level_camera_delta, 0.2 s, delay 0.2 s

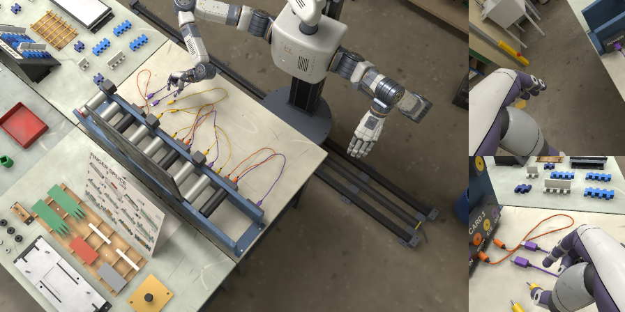R -344 1777 1053, -45 80 -40, -66 0 75, 17, tips 15 24 124, 15 70 126, 6 43 74, -10 40 66, -21 39 60. L 391 1463 657, 0 100 0, 52 0 85, 96, tips 15 12 123, 21 -106 124, 4 -106 125, -13 -107 122, -28 -104 102. Base. Camera 1880, -3 93 38, 100 3 0

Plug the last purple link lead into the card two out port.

R415537535500509501501t500500499i500500500m500500500r500500500l500500500 L501500500 B500500500
